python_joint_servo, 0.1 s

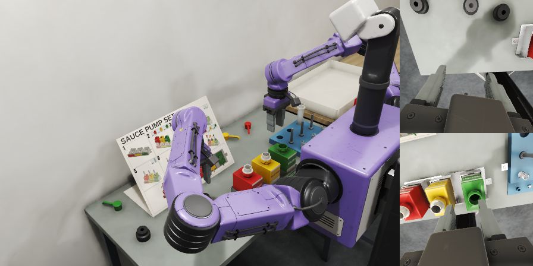R joints 135 42 59 120 -34 -91 93, 408 -131 211, 1 1 -100, -2 -100 -1, 41. L joints 153 72 42 127 -33 -111 68, 387 290 219, 0 0 -100, -26 -97 0, 68. Torso joints 718. Base. Camera -245 817 925, 63 -56 -54, -69 -72 -7
right.servo_j([2.364, 0.727, 1.022, 2.087, -0.585, -1.584, 1.629])
right.gripper.move(0.041)
left.servo_j([2.669, 1.260, 0.725, 2.210, -0.585, -1.931, 1.183])
left.gripper.move(0.068)
torso.move(0.718)
base.move(0.000, 0.000, 0.000)

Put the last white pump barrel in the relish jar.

right.servo_j([2.388, 0.896, 0.952, 2.070, -0.608, -1.687, 1.518])
left.servo_j([2.671, 1.258, 0.725, 2.209, -0.581, -1.933, 1.184])
torso.move(0.717)
